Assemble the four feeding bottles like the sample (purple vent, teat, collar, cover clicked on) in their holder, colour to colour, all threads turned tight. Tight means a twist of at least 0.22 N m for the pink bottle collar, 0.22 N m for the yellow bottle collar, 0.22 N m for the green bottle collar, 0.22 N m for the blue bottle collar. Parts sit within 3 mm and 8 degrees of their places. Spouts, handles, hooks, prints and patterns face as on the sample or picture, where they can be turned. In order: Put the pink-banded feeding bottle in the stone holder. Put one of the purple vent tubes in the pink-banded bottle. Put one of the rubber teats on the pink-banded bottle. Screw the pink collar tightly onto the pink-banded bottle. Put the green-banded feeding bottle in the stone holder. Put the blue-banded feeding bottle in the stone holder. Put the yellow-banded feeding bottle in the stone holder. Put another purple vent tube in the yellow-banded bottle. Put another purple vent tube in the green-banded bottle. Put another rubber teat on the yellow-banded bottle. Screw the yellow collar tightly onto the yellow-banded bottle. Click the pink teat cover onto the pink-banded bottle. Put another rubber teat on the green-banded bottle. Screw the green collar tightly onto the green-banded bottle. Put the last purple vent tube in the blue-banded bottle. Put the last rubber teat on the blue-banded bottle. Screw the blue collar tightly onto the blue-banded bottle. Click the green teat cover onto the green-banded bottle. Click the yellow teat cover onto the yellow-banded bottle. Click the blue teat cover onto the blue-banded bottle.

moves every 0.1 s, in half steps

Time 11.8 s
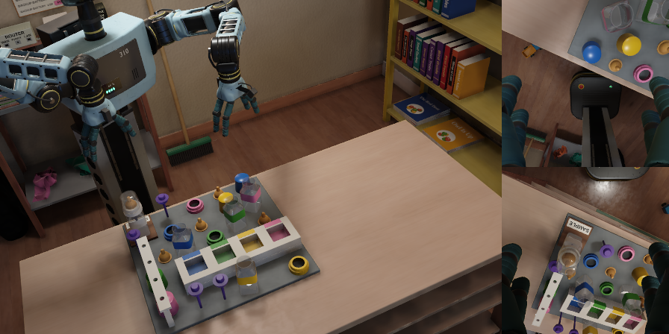C540 R378694530500600500568500573112t519434631i519566631m481566631r481434631e303623532 L465702554500600500432500427112t519566631i519434631m481434631r481566631e463657630

R500498503t500501500i500499500m500499500r500501500 L500498503
Rt500512500i500488500m500488500r500512500 L500490503
Re503506492 L500478503
R500500503t500511500i500489500m500489500r500511500 L497474503
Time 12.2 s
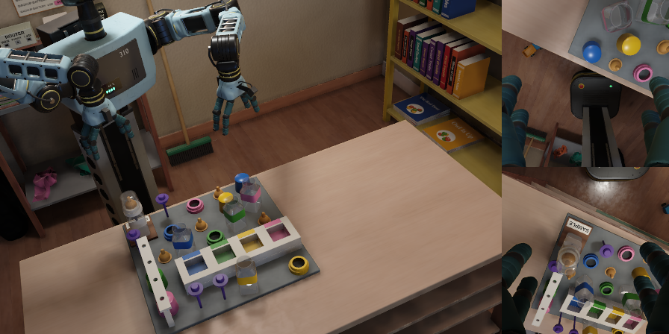C540 R379694530500600500568500573095t519445631i519556632m481556632r481444632e303623532 L465700554500600500432500427112t519566631i519434631m481434631r481566631e462657630

Rt500510499i500490499m500490499r500510499
Rt500511500i500490500m500490500r500510500
Rt500511500i500489500m500489500r500511500 L500496503
Rt500512500i500489500m500489500r500511500
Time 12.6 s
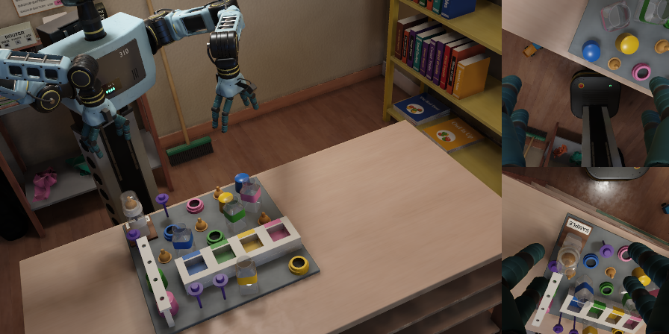C540 R379694530500600500568500573072t519457631i519545631m481545631r481455631e303624532 L465698554500600500432500427112t519566631i519434631m481434631r481566631e462656629

Rt500512500i500489500m500489500r500511500
Rt500512500i500489500m500489500r500511500
Rt500505500i500489500m500489500r500511500
Rt500505500i500495500m500495500r500505500
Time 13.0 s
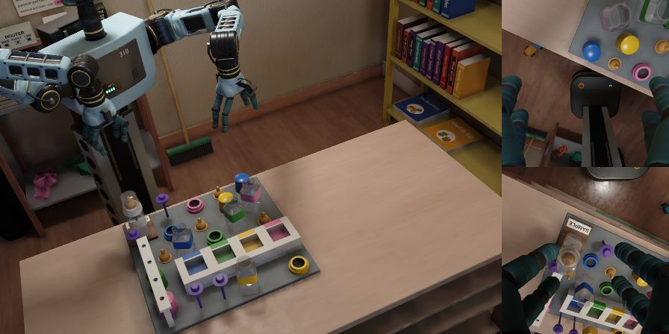C540 R379694530500600500568500573048t519469631i519533632m481533632r481467632e303624531 L465698554500600500432500427112t519566631i519434631m481434631r481566631e462656629

R498498504t500503500i500495500m500495500r500505500 L498498504
Rt500505499i500493499m500493499r500507499
Rt500514496i500479494m500479494r500521494
Rt500506499i500492498m500492498r500508498 L498500504
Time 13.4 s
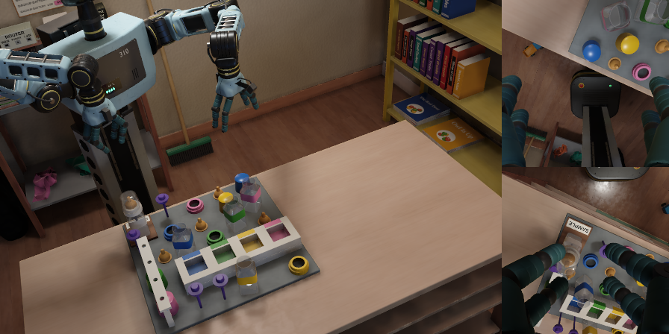C540 R379694530500600500568500573027t519478629i519521629m481521629r481479629e303624532 L465698554500600500432500427112t519566631i519434631m481434631r481566631e462656629

Rt500497501i500503501m500503501r500497501 L498500504
hold
hold
hold
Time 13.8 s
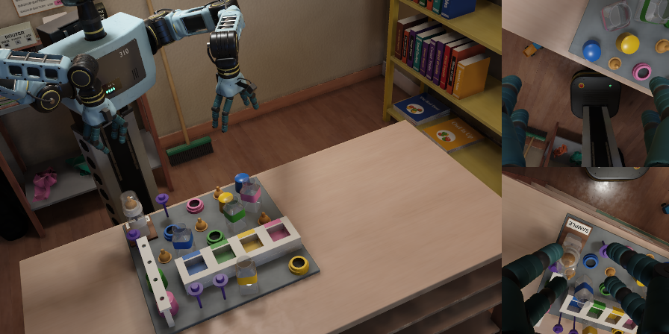C540 R379694530500600500568500573039t519472631i519527631m481527631r481473631e303624532 L465698554500600500432500427112t519566631i519434631m481434631r481566631e462656630

R500510503i500501500m500501500r500499500e502514496 L500510503e499512499
R500526503e502530496 L500528503e499530499
R500544503e503546497 L500544503e499546499
R499550501e501552499 L499550501e499552499
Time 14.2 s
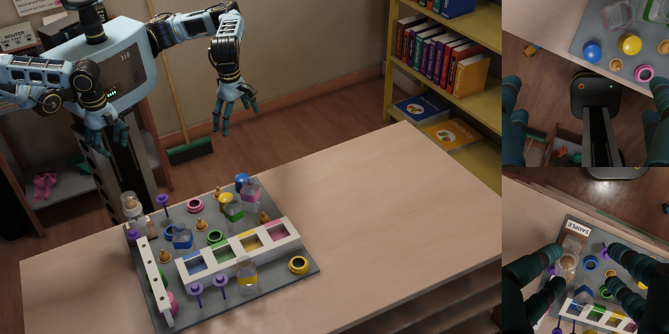C540 R379698530500600500568500573040t519472631i519528631m481528631r481472631e303628531 L465703554500600500432500427112t519566631i519434631m481434631r481566631e462659630

R499542501e501546499 L499542501e499546499
hold
hold
L498502504
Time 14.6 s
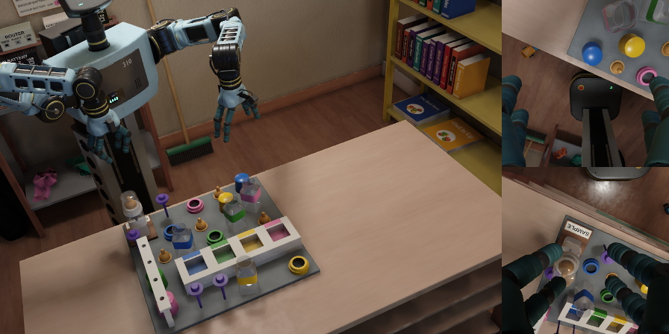C540 R379702530500600500568500573040t519472631i519528631m481528631r481472631e303633531 L465707554500600500432500427112t519566631i519434631m481434631r481566631e462664630

hold
hold
hold
B501501500
B504506501
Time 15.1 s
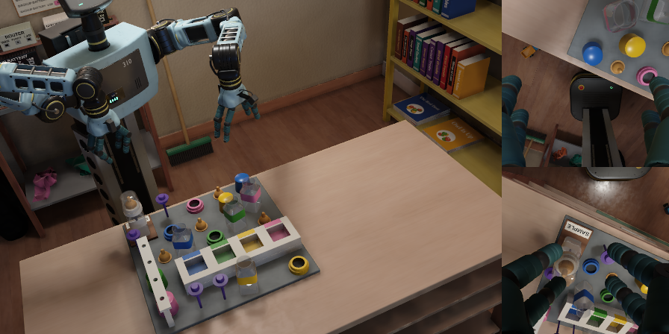C540 R379703530500600500568500573040t519472631i519528631m481528631r481472631e303633531 L465707554500600500432500427112t519566631i519434631m481434631r481566631e462665630

R500500503 B510515504
B518526506
B524536508
B529544510
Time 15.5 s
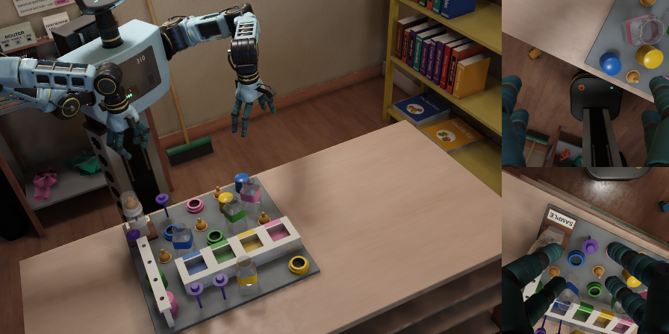C540 R395703534500600500566500575040t519472631i519528631m481528631r481472631e318633533 L481707560500600500434501425112t519566631i519434631m481434631r481566631e474665634

B533549512
B535553513
B536554513
B535552512
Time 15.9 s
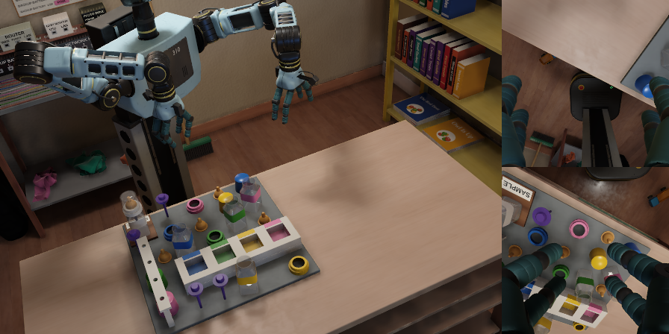C540 R425703542500600500564500577040t519472631i519528631m481528631r481472631e346633538 L510707571500600500437500423112t519566631i519434631m481434631r481566631e499665645

B533549511
B529544510
B525537509
B519527507
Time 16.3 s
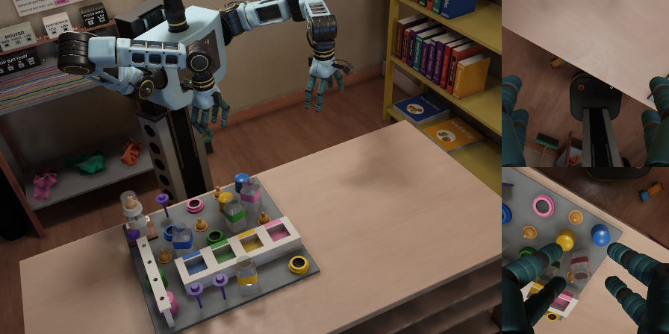C540 R449703550500600500561500579040t519472631i519528631m481528631r481472631e371633544 L533707582500600500439500421112t519566631i519434631m481434631r481566631e521665655

B512517504
hold
hold
hold
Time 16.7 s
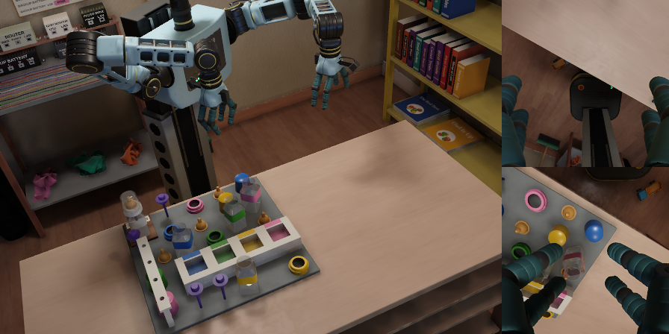C540 R452703551500600500561500579040t519472631i519528631m481528631r481472631e376634545 L536707583500600500439500421112t519566631i519434631m481434631r481566631e526664658

hold
hold
hold
hold
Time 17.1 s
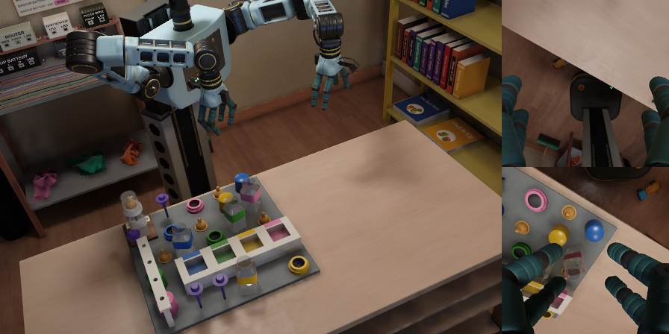C540 R452703551500600500561500579040t519472631i519528631m481528631r481472631e377633545 L536707583500600500439500421112t519566631i519434631m481434631r481566631e526665657

hold
hold
R497498500
R496494493500502497500
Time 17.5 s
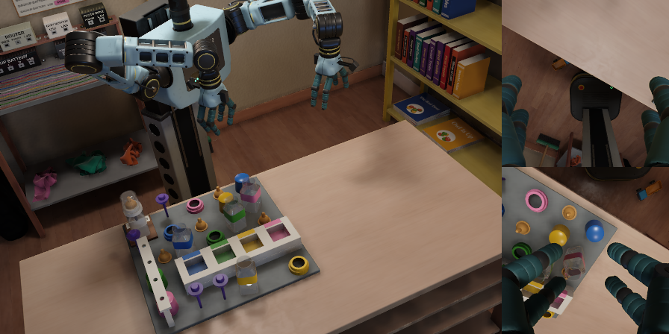C540 R452703551500600500561500579040t519472631i519528631m481528631r481472631e377633545 L536707583500600500439500421112t519566631i519434631m481434631r481566631e526665658

R493488480500506494500
R485478460499512490500
R475468442501516486500e446522500
R465462424501520483500e432534499
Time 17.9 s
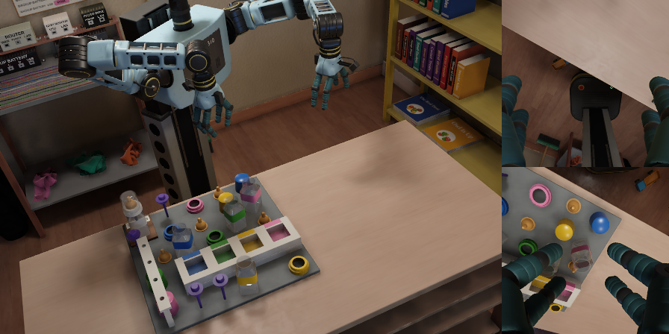C540 R450699544506600501566496575040t519472631i519528631m481528631r481472631e372636544 L536707583500600500439500421112t519566631i519434631m481434631r481566631e526665658

R452462414503522479500e421548498
R444466408507524475500e414568494
R440476409510522472500
R441490413516518473500
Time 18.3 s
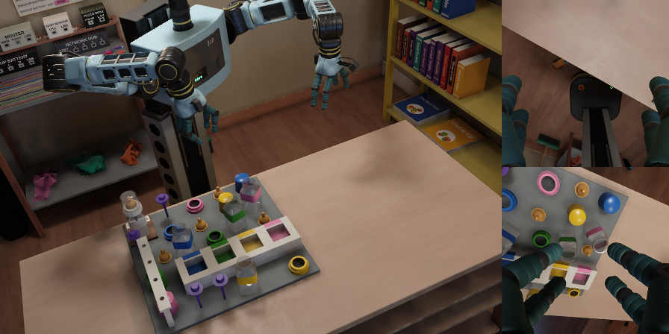C540 R442694529520598504573483566040t519472631i519528631m481528631r481472631e358646544 L536707583500600500439500421112t519566631i519434631m481434631r481566631e526665658

R448508423519510473500e441620473
R464524439521500476500e462628464
R488540457523490477500e490636453
R516550475521480481500e522632443
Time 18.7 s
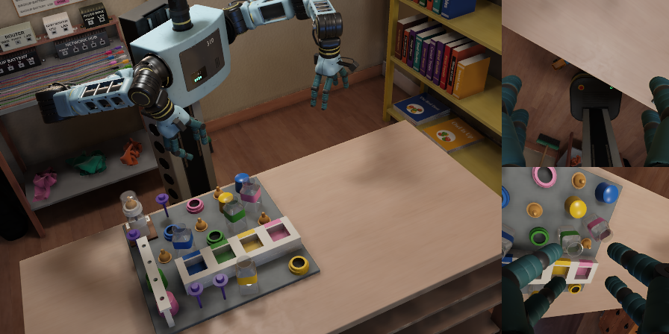C540 R437698519534593515569464562040t519472631i519528631m481528631r481472631e349665539 L536707582500600500439500421112t519566631i519434631m481434631r481566631e526665658

R543552494516468488500
R567548512510458493500e583604431 Le499504499
R586538527503450500500e606578432 Le500504497
R596526538494446505500e621548437
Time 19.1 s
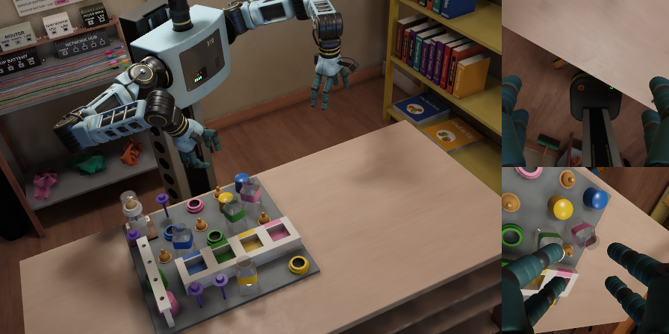C540 R447705520533590529553457573040t519472631i519528631m481528631r481472631e359683529 L536707582500600500439500421112t519566631i519434631m481434631r481566631e526665658

R598512544482444510500e629514446 Le499500496
R593500543474446516500e627486459 Le499500499
R581490540468450518500e622466471
R568482533464456519500e610448482
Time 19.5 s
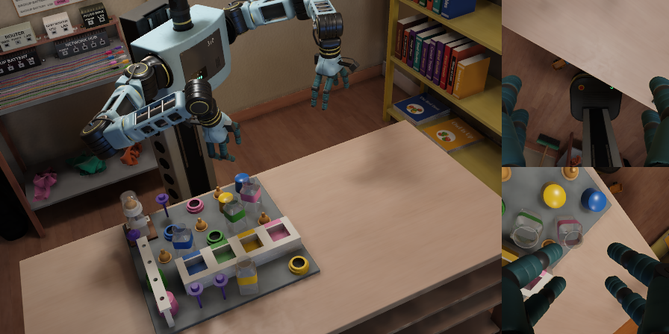C540 R461706526517595525531471590040t519472631i519528631m481528631r481472631e379683522 L536707582500600500439500421112t519566631i519434631m481434631r481566631e526665658

R555478526462462521500e595438493
R543476518464470519500e581438500
R533474510467476517500e566444505
R524476506471484513500e549454507
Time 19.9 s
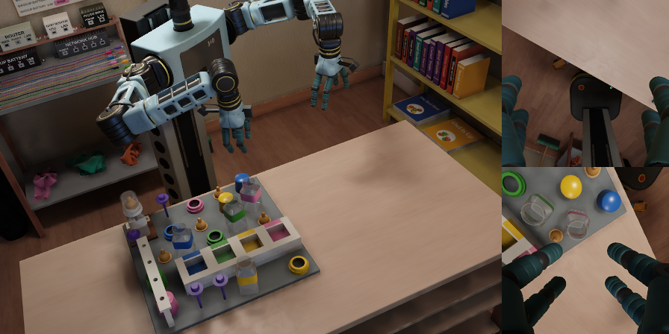C540 R468703529504600508517491598040t519472631i519528631m481528631r481472631e392674521 L536707583500600500439500421112t519566631i519434631m481434631r481566631e526665658

R514480504478488509500e535466506
R507488502486494505500e521476505
Re511486503
hold
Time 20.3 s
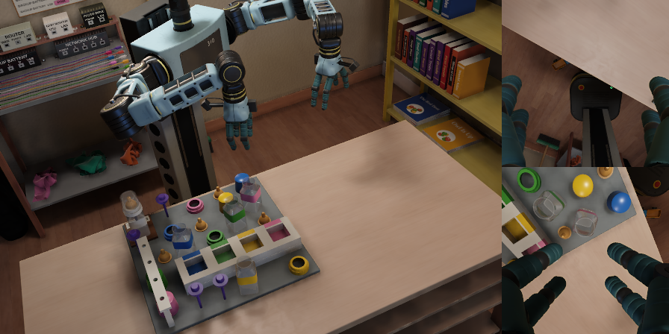C540 R469701528500600500514500599040t519472631i519528631m481528631r481472631e396669522 L536707583500600500439500421112t519566631i519434631m481434631r481566631e526665658

R500498503
hold
hold
R498524504t500501500i500499500m500499500r500501500
R498550504
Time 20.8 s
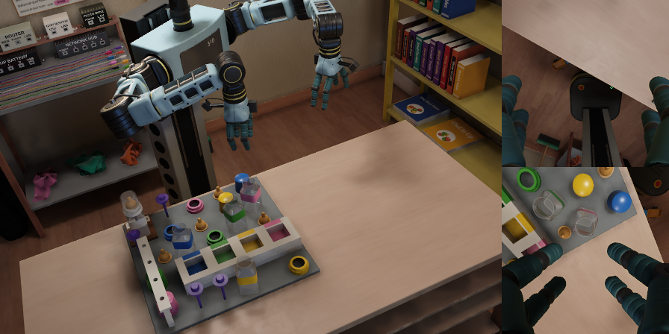C540 R469703528500600500514500599039t519472631i519528631m481528631r481472631e396669522 L536707583500600500439500421112t519566631i519434631m481434631r481566631e526665658

R497584503
R499604501499500501500
R500616503
R498620504
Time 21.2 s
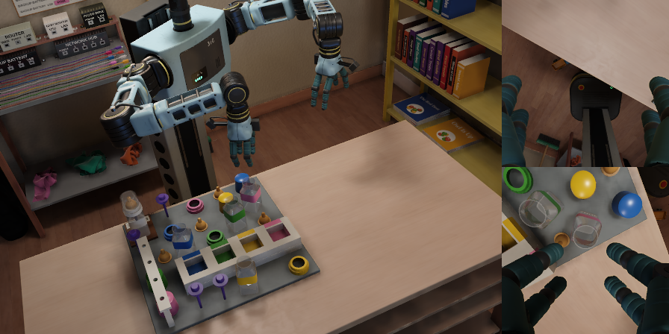C540 R469719528500600500514500599038t519473631i519527631m481527631r481473631e394675521 L536707582500600500439500421112t519566631i519434631m481434631r481566631e526665658

R498608504
R498590504
R498558504
hold
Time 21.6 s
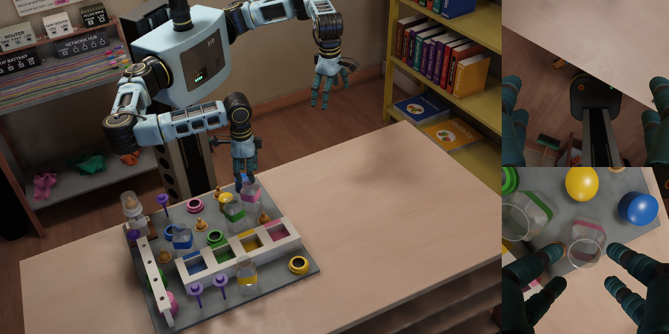C540 R469732529499600500514500599038t519473631i519527631m481527631r481473631e393680520 L536707582500600500439500421112t519566631i519434631m481434631r481566631e526665658

hold
hold
hold
hold
R499518501
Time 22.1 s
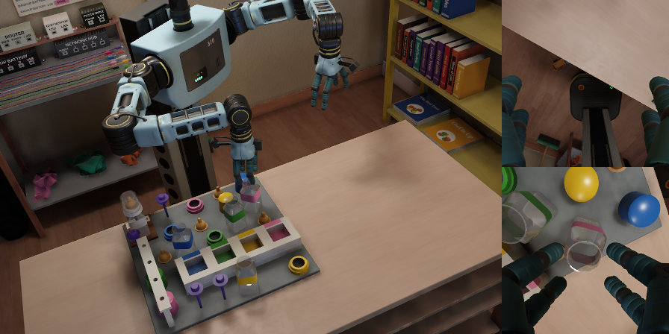C540 R469733529500600500514500599038t519473631i519527631m481527631r481473631e393681520 L536707583500600500439500421112t519566631i519434631m481434631r481566631e526665658

R500536500t500505500i500495500m500495500r500505500
R499544501
R499540501t500505500i500495500m500495500r500505500
R499526501t500505500i500495500m500495500r500505500
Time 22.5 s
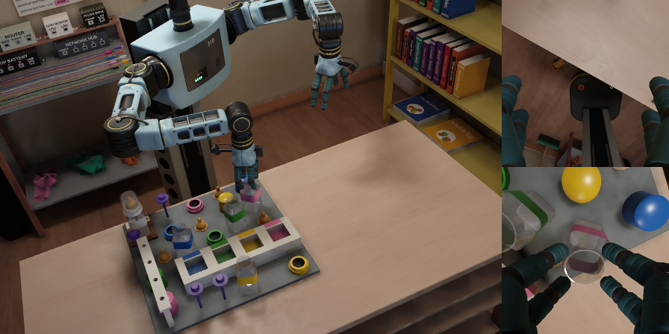C540 R469740528500600500514500599028t519478631i519522631m481522631r481478631e393682520 L536707582500600500439500421112t519566631i519434631m481434631r481566631e526665658

Rt500505500i500495500m500495500r500505500
Rt500505500i500495500m500495500r500505500
Rt500503500i500498500m500499500r500501500
Rt500505498i500492497m500492497r500508497
R500500503t500509496i500485494m500485494r500515494
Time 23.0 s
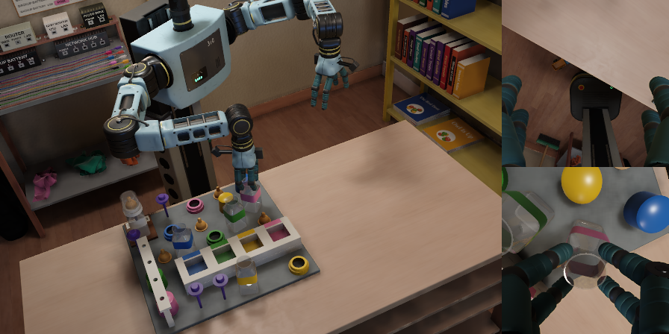C540 R469741528500600500514500599022t519481631i519519631m481520631r481480631e393683520 L536707583500600500439500421112t519566631i519434631m481434631r481566631e526665658

Rt500513494i500480491m500479491r500521491
Rt500511495i500481492r500519492
R500494503i500482493r500518493
R501474499500504500500
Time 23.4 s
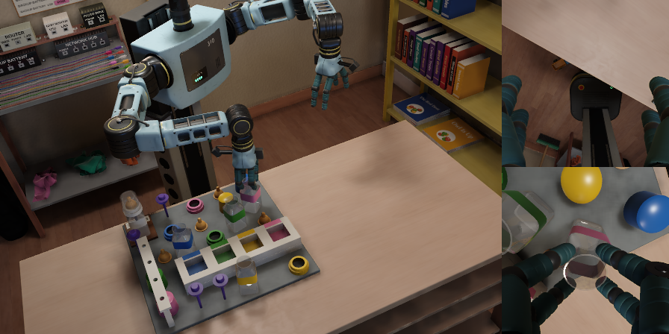C540 R469741528500600500514500599017t519484630i519517630m481518630r481483630e393683520 L536707582500600500439500421112t519566631i519434631m481434631r481566631e526665658

R506450489500512500500t499510497
R518428463500528500500
R532416434500544500500
R549424402500558500500e554468506
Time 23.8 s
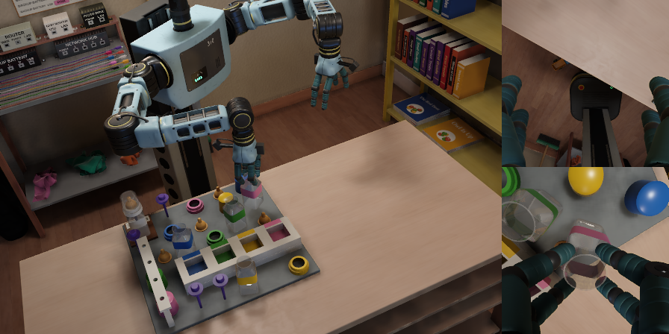C540 R471732523500600500525500597017t519483630i519517630m481518630r481483630e395680520 L536707583500600500439500421112t519566631i519434631m481434631r481566631e526665658

R559442380500566500500
R565462366499570501500
R566478363497570500500
R559498380497562500500
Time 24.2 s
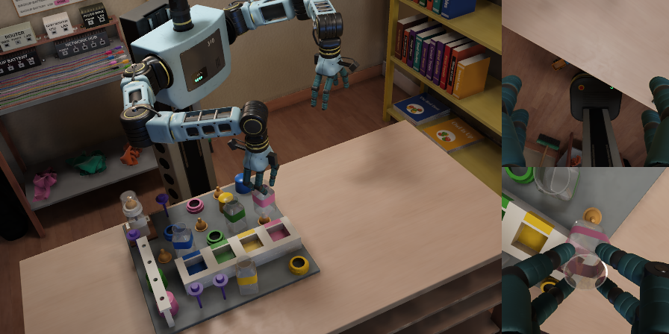C540 R481724504499600501558499581017t519483630i519517630m481518630r481483630e408677522 L536707582500600500439500421112t519566631i519434631m481434631r481566631e526665658

R545512403496552498500
R528516438494534500500
hold
R503504489497508500500
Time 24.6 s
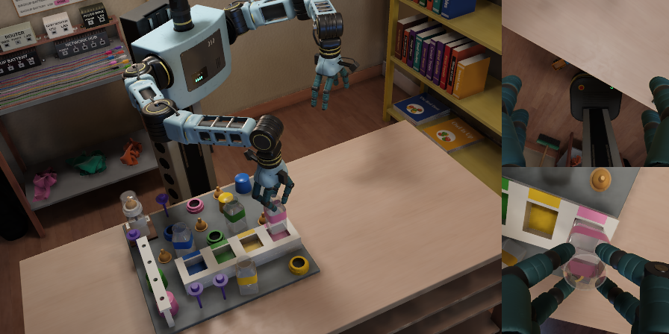C540 R487726491499600501575500566017t519483630i519517630m481518630r481483630e420677526 L536707582500600500439500421112t519566631i519434631m481434631r481566631e526665658

hold
hold
R500500503497500500500
hold
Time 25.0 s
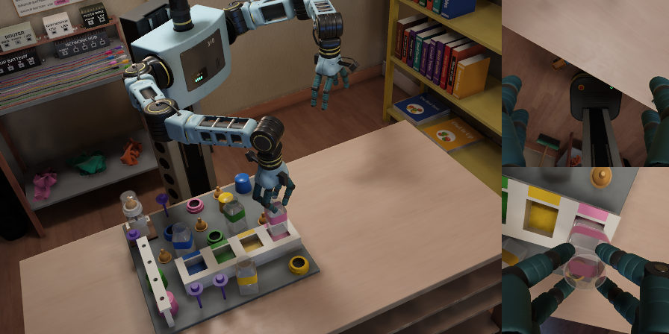C540 R488726490499600500576501565017t519483630i519517630m481518630r481483630e420677526 L536707582500600500439500421112t519566631i519434631m481434631r481566631e526665658

hold
hold
R497506503
R497514503500500497500
R497520503
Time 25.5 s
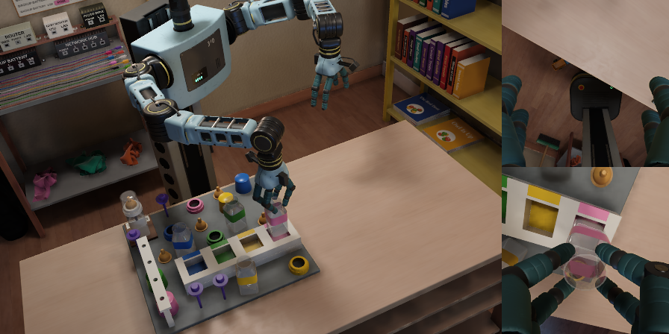C540 R488727490499600499576501565017t519483630i519517630m481518630r481483630e420678526 L536707583500600500439500421112t519566631i519434631m481434631r481566631e526665658

R498522504
R498526504
R498532504
R500534503
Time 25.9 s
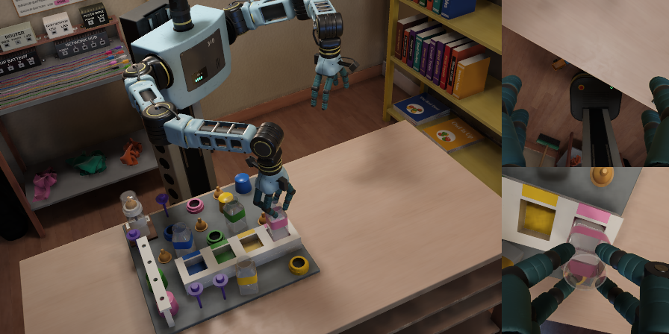C540 R488732490500600500576500565017t519483630i519517630m481518630r481483630e419680525 L536707582500600500439500421112t519566631i519434631m481434631r481566631e526665658

R500532503t499508498i501487496m501486495r501514495
Rt500503500i500496499m500495499r500505499
R497510503t500499500i500501500m500501500r500499500
Rt500497500i500503500m500503500r500497500
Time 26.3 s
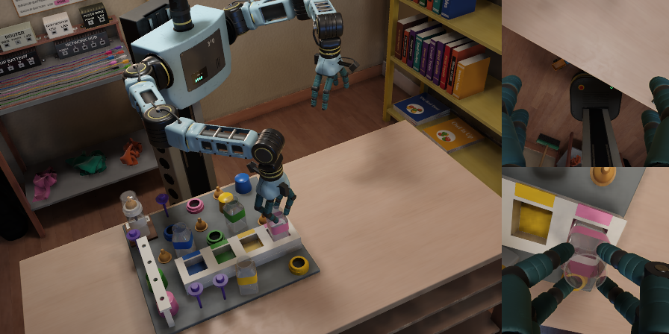C540 R488736490500600500576500565020t519483631i519518631m481519631r481481631e419681525 L536707582500600500439500421112t519566631i519434631m481434631r481566631e526665658

Rt500495500i500504500m500505500r500495500
Rt500496500
hold
Rt500498500i500502500
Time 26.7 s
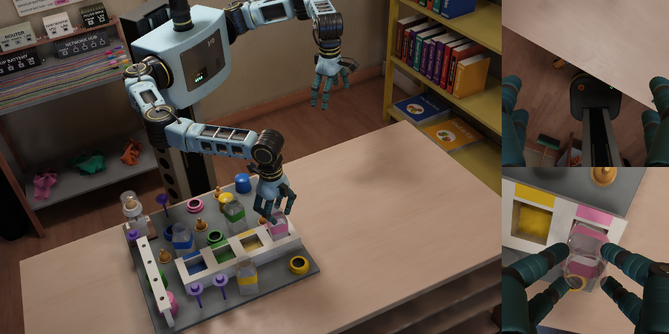C540 R488736490500600500576500565028t519478631i519522631m481523631r481477631e419681525 L536707582500600500439500421112t519566631i519434631m481434631r481566631e526665658

Ri500502500m500501500r500499500
Rt500498500i500502500m500501500r500499500
Ri500502500r500499500
Rm500501500r500499500
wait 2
R494468505
R484440509t499498500i500502500m500502500r500498500
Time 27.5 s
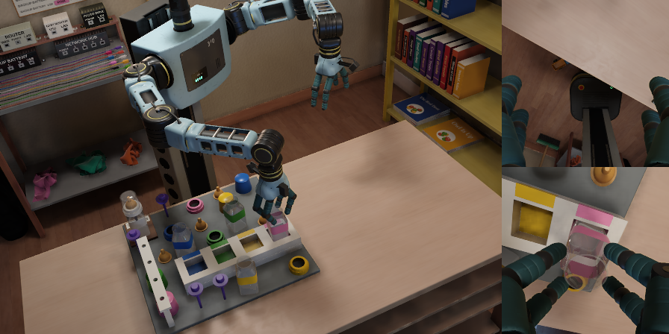C540 R487735490500600500576500565033t519476631i519525631m481525631r481476631e418681525 L536707582500600500439500421112t519566631i519434631m481434631r481566631e526665658

R455418522
R423420537
R391444549
R369474558
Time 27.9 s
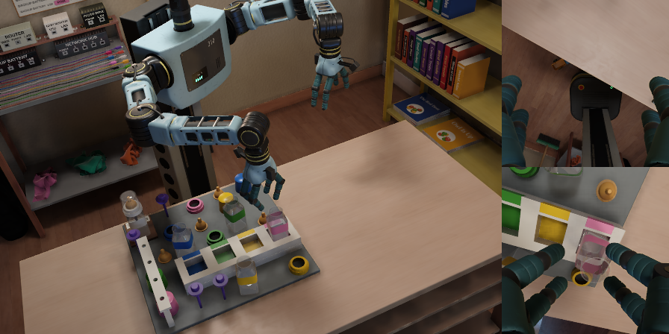C540 R478724494501600499576500565036t518474631i519526631m481526631r481474631e406677522 L536707583500600500439500421112t519566631i519434631m481434631r481566631e526665658

R358504563
R353520564503498503500
R352528565503498503500
R353530567
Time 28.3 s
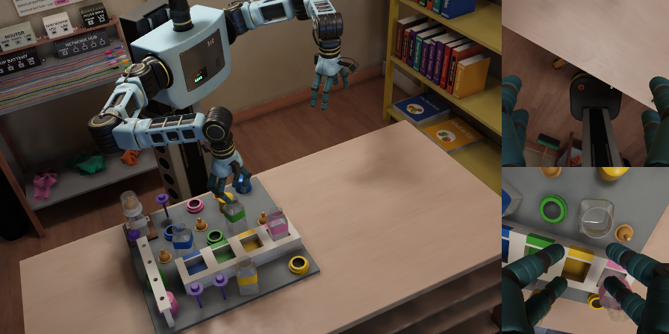C540 R456725503501600499575500566036t518474631i519526631m481526631r481474631e382679521 L536707582500600500439500421112t519566631i519434631m481434631r481566631e526665658

R352532568
R353532567
R353532567
R355534568503498503500
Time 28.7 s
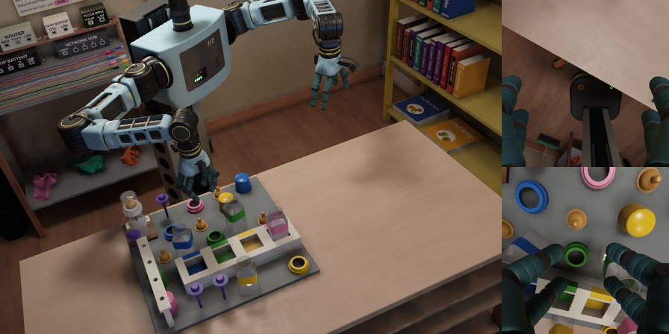C540 R433730513501600499575500566036t518474631i519526631m481526631r481474631e358683530 L536707582500600500439500421112t519566631i519434631m481434631r481566631e526665658

R356532567e374520602 Le500502497
R362532565e382522614
R378528558e399522615
R400524550503498500500
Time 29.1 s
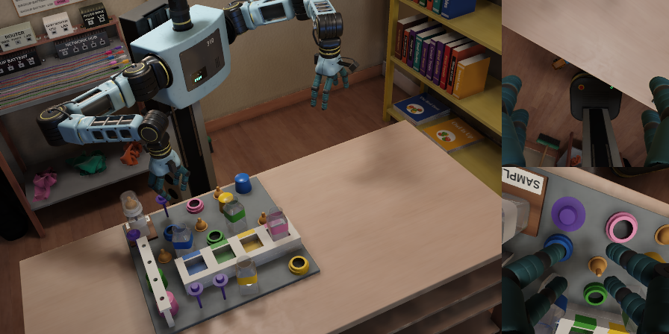C540 R412735523500600499575500567036t518474631i519526631m481526631r481474631e339686547 L536707583500600500439500421112t519566631i519434631m481434631r481566631e526665657

R433514533
R464508519
hold
hold
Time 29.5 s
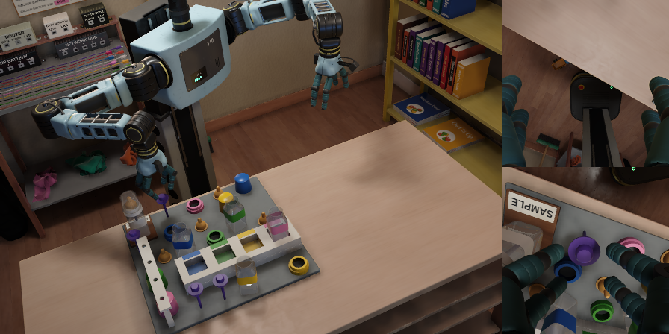C540 R403737527501600500574500567036t518474631i519526631m481526631r481474631e333687556 L536707583500600500439500421112t519566631i519434631m481434631r481566631e526665657

hold
hold
R498524504
R499548501499500501500
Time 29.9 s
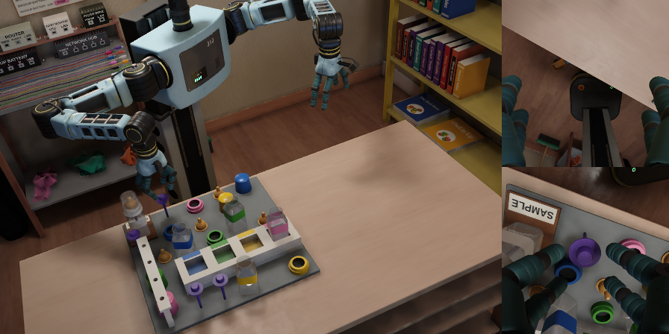C540 R403738527500600500574500567036t518474631i519526631m481526631r481474631e333687556 L536707582500600500439500421112t519566631i519434631m481434631r481566631e526665657

R499560501
R499552501t500504500i500495500m500495500r500505500
R500534503
R500516503500502500500t500504500
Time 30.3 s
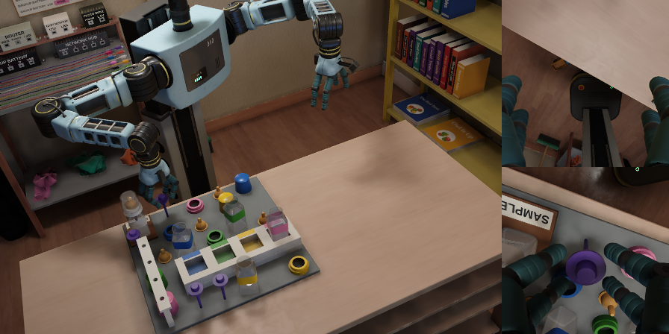C540 R403747527499600500574500567031t518476631i519524631m481524631r481477631e333686556 L536707582500600500439500421112t519566631i519434631m481434631r481566631e526665657

Rt500504500i500495500m500495500r500505500
Rt500504500i500496500m500495500r500505500
Rt500504500i500496500
Rt500504500i500496500m500495500r500505500
